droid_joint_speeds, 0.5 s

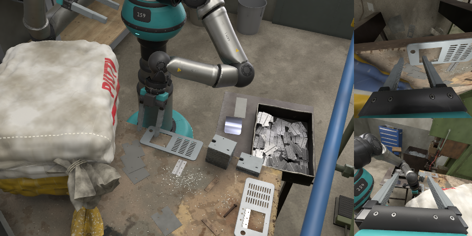R joints 49 28 -9 127 -69 86 -16, 279 1 369, -11 94 -31, 99 14 7, 80. L joints 27 46 -46 133 33 -96 59, 361 146 23, 41 -2 -91, 1 100 -1, 51. Torso joints 187. Camera 1037 506 859, -65 -25 -71, -38 93 2

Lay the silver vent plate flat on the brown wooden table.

[0.00, 0.00, 0.00, -0.01, 0.00, 0.00, 0.00, 0.00, -0.05, 0.00, -0.03, -0.05, -0.06, 0.08, -0.01, 0.36, 0.000]
